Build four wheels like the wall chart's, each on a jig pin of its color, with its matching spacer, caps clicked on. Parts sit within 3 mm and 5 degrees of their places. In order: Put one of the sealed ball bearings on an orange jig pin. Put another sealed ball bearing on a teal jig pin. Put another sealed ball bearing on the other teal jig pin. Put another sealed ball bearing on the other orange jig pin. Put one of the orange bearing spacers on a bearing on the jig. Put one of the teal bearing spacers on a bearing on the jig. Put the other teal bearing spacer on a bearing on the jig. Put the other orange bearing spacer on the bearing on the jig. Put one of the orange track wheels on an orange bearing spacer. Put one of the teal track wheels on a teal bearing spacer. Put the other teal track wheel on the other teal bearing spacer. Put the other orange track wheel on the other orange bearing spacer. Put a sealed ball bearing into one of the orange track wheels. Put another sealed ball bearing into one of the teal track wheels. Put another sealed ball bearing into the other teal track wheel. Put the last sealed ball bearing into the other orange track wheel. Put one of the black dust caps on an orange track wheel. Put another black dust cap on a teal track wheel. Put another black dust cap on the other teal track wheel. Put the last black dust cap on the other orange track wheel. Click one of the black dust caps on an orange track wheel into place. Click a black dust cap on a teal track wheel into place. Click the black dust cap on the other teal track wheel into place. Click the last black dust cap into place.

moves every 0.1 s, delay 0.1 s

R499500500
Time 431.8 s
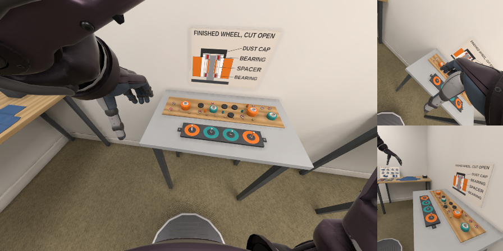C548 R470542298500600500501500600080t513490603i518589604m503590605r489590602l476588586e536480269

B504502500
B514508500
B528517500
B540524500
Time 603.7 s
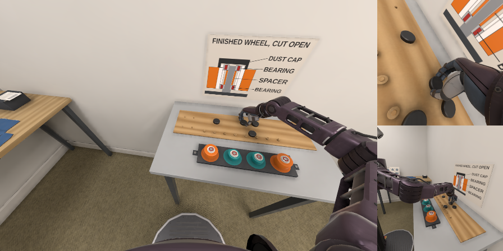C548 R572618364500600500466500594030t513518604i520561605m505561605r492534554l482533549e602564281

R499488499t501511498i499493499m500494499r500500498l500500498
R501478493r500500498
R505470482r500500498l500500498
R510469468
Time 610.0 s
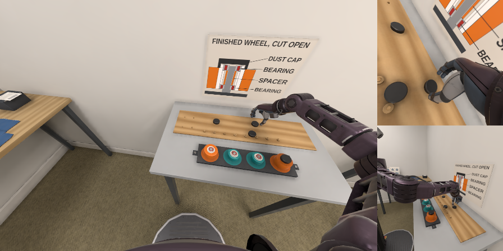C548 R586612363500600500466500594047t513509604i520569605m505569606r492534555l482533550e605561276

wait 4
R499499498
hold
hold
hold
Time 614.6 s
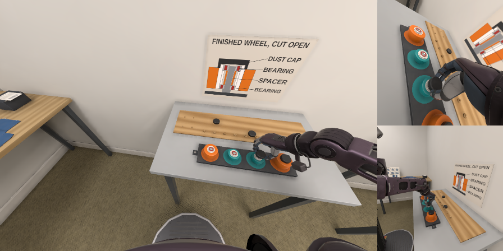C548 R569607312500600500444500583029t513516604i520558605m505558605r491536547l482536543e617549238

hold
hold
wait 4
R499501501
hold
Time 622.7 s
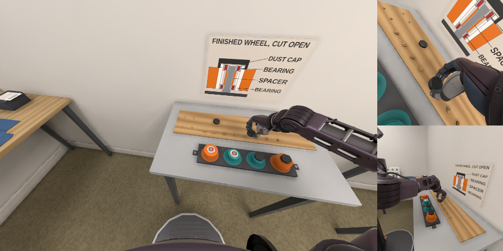C548 R567606336500600501477500597029t513517604i520559606m505558605r492533550l482533545e613557261

R468498470500481500500r500501498l500501499
R468500470500481500500
R468500469499481500500
R471501472499481501500
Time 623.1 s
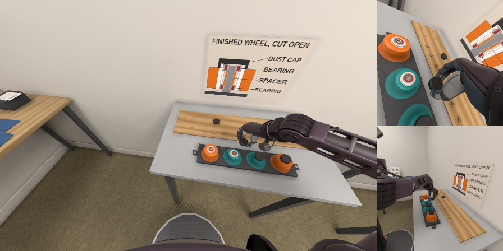C548 R555605324501600501452500588029t513517604i520559606m505558605r492534548l482534544e614556257

R475503477499481501500
R482505484500484501500
R489505491500488500500
R495504496500493500500
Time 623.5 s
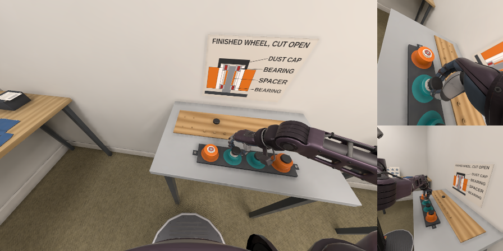C548 R546607316500600500432500574029t513517604i520559606m505558605r492534548l482534544e614557257

hold
hold
hold
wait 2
R500502501
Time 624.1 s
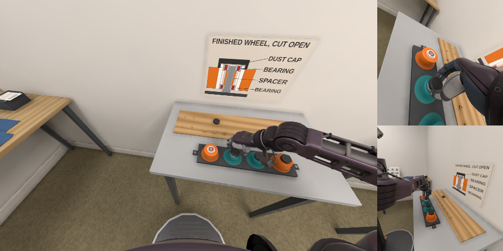C548 R545608315500600500429500571029t513517604i520559606m505558605r492534548l482534544e614557257

R500504501
R499504501
R499503500m500495499r500501499l500501499
R499502500
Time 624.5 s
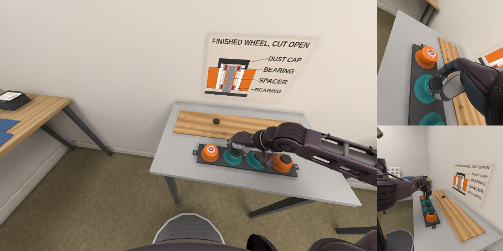C548 R546609316500600500429500571030t513517604i520559606m505558605r492534548l482534543e614558258

R499502499
hold
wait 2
Rt500506499i500497499m500497499
Rt501500500i500499500m500499500
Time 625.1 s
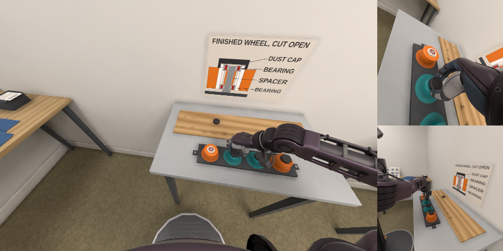C548 R546610315500600500429500571030t512517604i520560606m505559606r492535547l482535543e614558258

Rt500498500i500502500m500502500
Rt500496500i500504500m500504500
Rt500492500i500510500m500511500r500500501l500500501
R499500500t500494500r500499503l501497503
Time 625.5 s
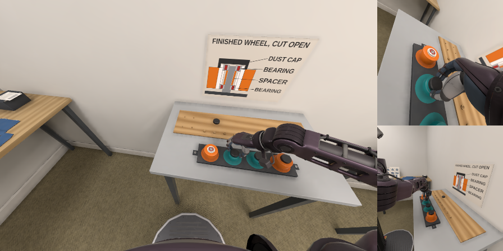C548 R546610315500600500429500571034t513514604i520562606m505561606r492535547l482535543e614558258

Rt500497500i500505500m500506500r500499506l500499503
Rl500499505
R499496501t500501500m500500499
R499488502r500500502l501499503
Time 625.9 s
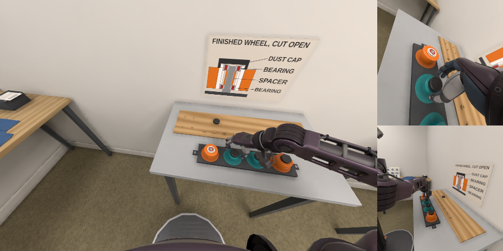C548 R546610315500600500429500571048t513509604i520570606m505570606r492534552l482534546e614558258

R497484513i500499500r500500502l500500501e497494511
R493487530l500500501e492500525
R490493545r500500502l500500501e486504537
R489498552
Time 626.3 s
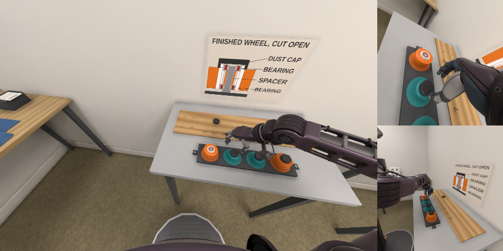C548 R545605321500600500429500571047t513510604i520569606m505570605r492534554l482533549e612557263

R490499554
R489499553
R489501553
R489503553
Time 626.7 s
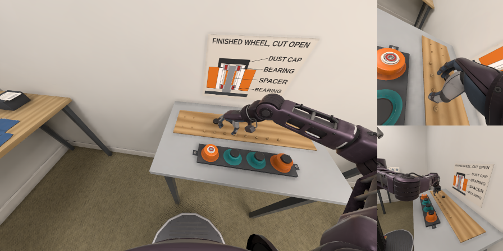C548 R541604343500600499429500571047t513510604i520569606m505570605r492534556l482533550e604560279

R491508549
R492516543
R494519530
R496516515
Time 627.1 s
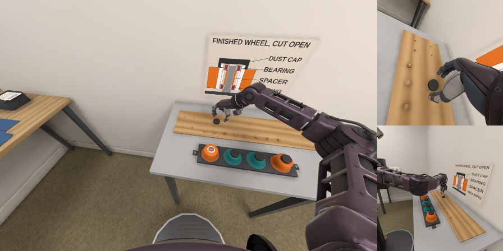C548 R537608363500600499429500571047t513510604i520569606m505570605r492534556l482533550e592563293

R499509504
hold
R500501499
hold
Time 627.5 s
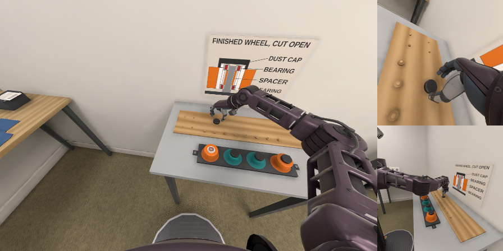C548 R536612367500600500429500571047t513510604i520569606m505570605r492534556l482533550e588565295

hold
hold
R499503499
R499508499
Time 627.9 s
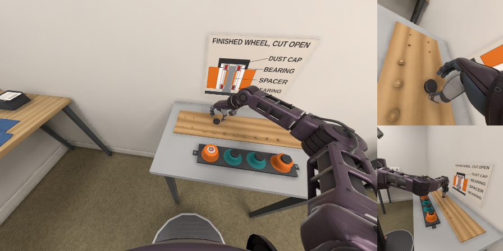C548 R536612367500600500429500571047t513510604i520569606m505570605r492534556l482533550e588565295

R499511499
R499512499
R499509499
R499506499
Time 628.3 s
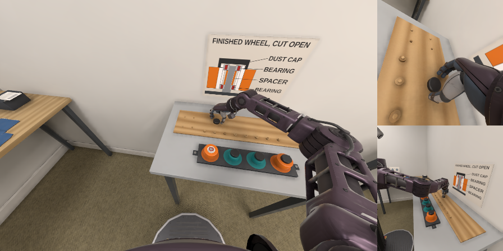C548 R536617367500600500429500571047t513510604i520569606m505570605r492534556l482533550e588567295

R499502499
hold
hold
Rt500505500i500495499m500495500
hold
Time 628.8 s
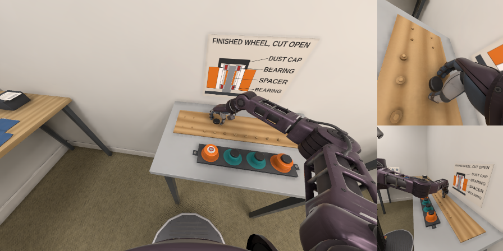C548 R536618367500600500429500571047t513510604i520569606m505569605r492534556l482533550e588568295

Rt500505500i500495500m500495500
Rt500504500i500496500m500495500
Rt500504500i500496500m500495500
Rt500504500i500495500m500495500
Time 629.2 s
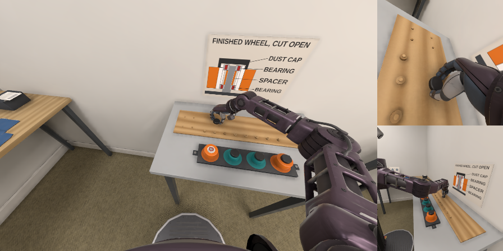C548 R536618367500600500429500571034t513516605i520562605m505562605r492534556l482533550e588568295

Rt500499500m500495500
Rt500502500i499500500m500499500
Rt501508498i499499499m500499499r500500499l500500499
Rt501514497i499497499m500498499r500500497l501500498
R499495499500499500500i500495499m500496498
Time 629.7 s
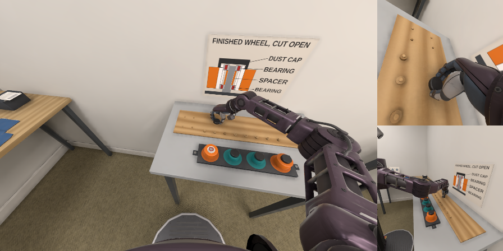C548 R536618367500600500429500571031t513516605i520561605m505560605r492534556l482533550e588568295

R499487499500497500500i500493499m500494498r500500497l501500498e501491502
R497477492500495500500l500500498
R494469481500493500500r500500498l500500498
R490469468500492500500r500500498l500500498
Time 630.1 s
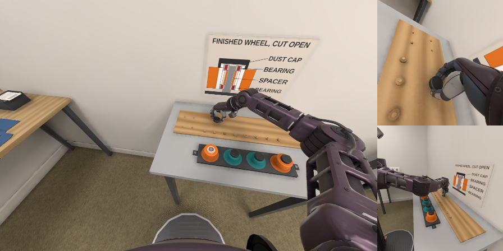C548 R536614366500600500427500568030t513518604i520561605m505560605r492534552l483533547e588565295

R487476457500492500500
R484486450499492500500r500500498l500501498
R483493447499492500500
R484498447499491500500
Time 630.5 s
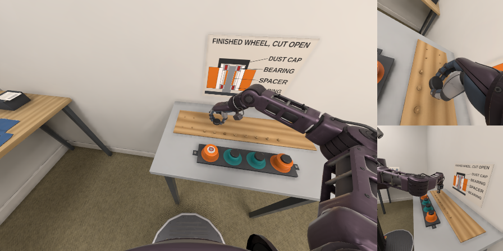C548 R531604350500600501420500560030t513518604i520560605m505560605r492534550l482533545e596562289

R484500447499491500500r499501498l500501499e514498483
R484501449499492500500e511498486
R485502452499492500500e509499488
R488504462499492500500e507500491
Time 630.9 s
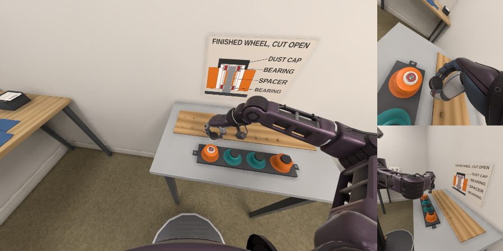C548 R525604330500600501413500550030t513518604i520560605m505560605r491534548l482535543e601561282

R492505477
R495504490499497500500r500501499l500500499
hold
R499501499
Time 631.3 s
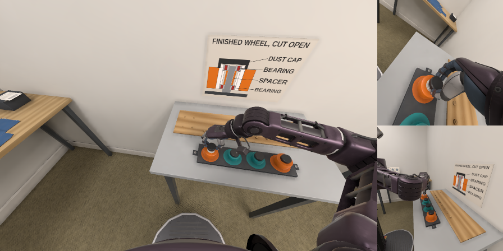C548 R522605319500600500410500543030t513518604i520560605m505560605r491535547l482535543e603561280

hold
hold
hold
R499502499
R500504499
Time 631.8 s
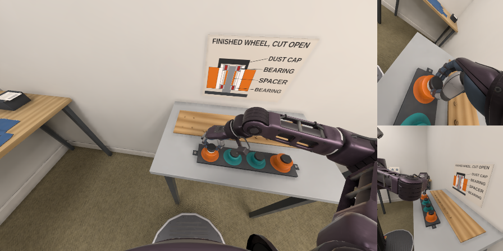C548 R522606319500600499410501543030t513518604i520560605m505560605r491535547l482535542e603561280

R500505499
hold
R499502500
R499502500
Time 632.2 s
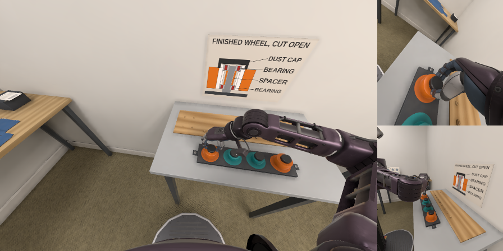C548 R522607318500600499410501543030t513518604i520560605m505560605r491535547l482535542e603562280

hold
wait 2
Rt500505499i499497499m500497499
Rt501500500i500499500m500499500
Rt500498500i500502500m500502500
